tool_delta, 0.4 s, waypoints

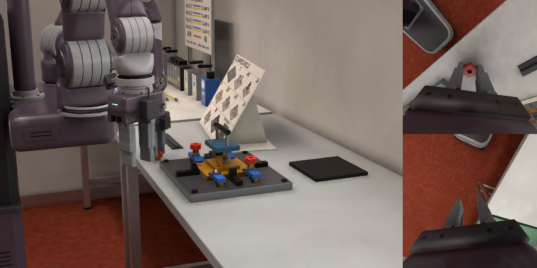R -122 341 1130, 0 100 -1, 67 0 75, 34. L -148 564 1929, 0 100 1, 50 -1 87, 31. Base. Camera 592, 0 26 97, 100 1 0

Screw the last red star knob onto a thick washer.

L499500477500500499469 B500500500
